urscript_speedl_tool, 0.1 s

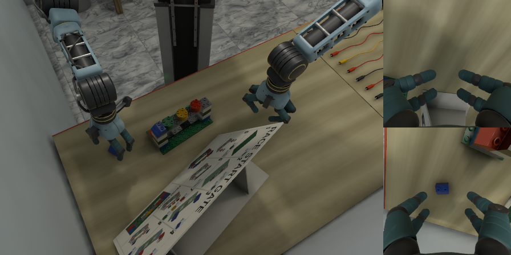R -220 727 343, -8 99 -11, 83 0 -56, 72, tips 19 -44 131, 19 44 131, -19 44 131, -19 -44 131. L 218 710 437, 0 100 0, 82 0 -57, 33, tips 19 25 109, 19 -24 109, -19 -25 109, -19 24 109. Base. Camera 792, 0 88 48, 100 0 0

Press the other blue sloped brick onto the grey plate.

speedl(in_tool([-0.003, -0.014, 0.051, 0.01, 0.04, -0.07]), a=5) # right
rq_move(89) # right
set_thumb([0.000, 0.000, 0.000]) # right
set_index([0.000, 0.000, 0.000]) # right
set_middle([0.000, 0.000, 0.000]) # right
set_ring([0.000, 0.000, 0.000]) # right
speedl(in_tool([0.000, 0.000, 0.000, 0.00, 0.00, 0.00]), a=5) # left
rq_move(180) # left
set_thumb([0.000, 0.000, 0.000]) # left
set_index([0.000, 0.000, 0.000]) # left
set_middle([0.000, 0.000, 0.000]) # left
set_ring([0.000, 0.000, 0.000]) # left
set_base([0.000, 0.000, 0.00])
